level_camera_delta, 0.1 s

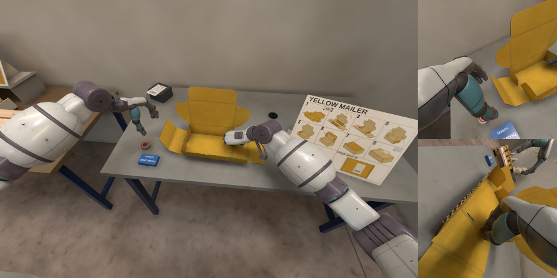R 123 672 556, 4 86 50, -99 -3 12, 0, tips 19 46 153, 29 64 152, 6 64 154. L -271 520 548, 25 97 -5, -24 1 -97, 91, tips 21 -2 153, 29 -113 155, 5 -113 154. Base. Head 3 49. Camera 1497, 0 76 66, 100 0 0

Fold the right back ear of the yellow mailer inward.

R503524501498500498500t503515495i501498500m500496498 L490552488499500500499t500500500i500501500m500500500 B500500500
